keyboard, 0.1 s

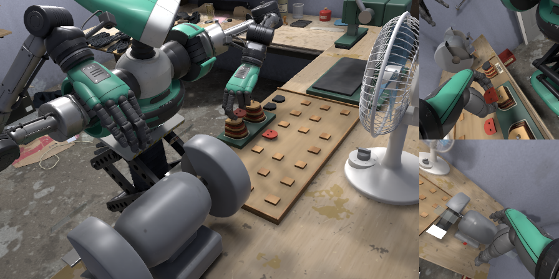R -196 347 556, -1 100 0, 79 1 -62, 96, tips 15 -12 123, 21 106 124, 4 106 125, -13 107 122, -28 104 102. L 25 531 899, -1 100 -1, 62 2 79, 34, tips 15 -21 124, 23 -70 125, 7 -71 125, -10 -42 56, -22 -42 51. Base. Camera 637, -6 57 82, 99 11 0

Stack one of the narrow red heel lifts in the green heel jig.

L> a6 f1 w4 x15
